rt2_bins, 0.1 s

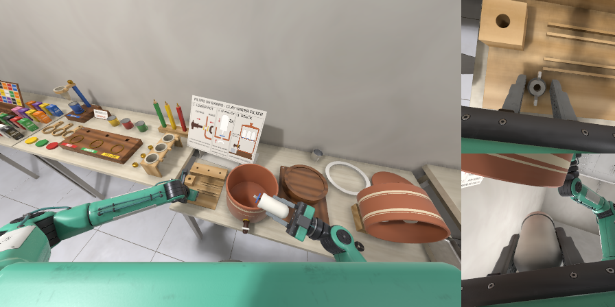R 352 -146 248, 48 87 7, -78 47 -41, 49. L 510 197 28, 40 -13 -91, -30 -95 0, 35. Base. Head 0 48. Camera 132 0 768, 67 0 -74, 0 -100 0

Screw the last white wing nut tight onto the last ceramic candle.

0 128 128 128 128 128 128 165 128 128 128 128 128 128 255 128 128 128 128 128
